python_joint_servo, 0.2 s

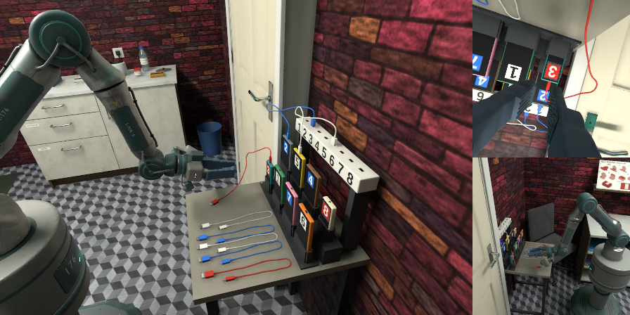R joints -16 43 126 14 -64 -2, 673 125 877, 97 4 -26, -4 100 1, 23. Torso joints 104. Base. Camera 559 -602 1360, 15 84 -52, 97 -22 -6
arm.servo_j([-0.278, 0.744, 2.198, 0.253, -1.121, -0.039])
arm.gripper.move(0.023)
torso.move(0.104)
base.move(0.000, 0.000, 0.000)

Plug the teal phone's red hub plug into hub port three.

arm.servo_j([-0.311, 0.653, 2.250, 0.355, -0.917, -0.082])
